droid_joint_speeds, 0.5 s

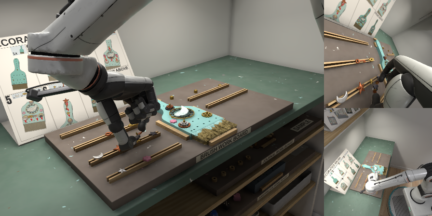R joints 3 17 105 -73 89 65, 525 -190 855, -34 -13 -93, 17 -98 7, 22, tips 24 37 155, 24 98 156, 9 63 94, -14 59 84, -31 58 76. Torso joints 369. Base. Camera 183 320 1205, 44 -80 -41, -89 -46 -4

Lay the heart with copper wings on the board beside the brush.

[-0.02, -0.20, 0.35, -0.20, -0.25, -0.24, 0.95, 0.000, 0.000, 0.000, 0.000, 0.000, 0.000, 0.000, 0.000, 0.000, 0.000, 0.000, 0.000, 0.000, 0.000, 0.000, 0.000, 0.000, 0.000, 0.000]
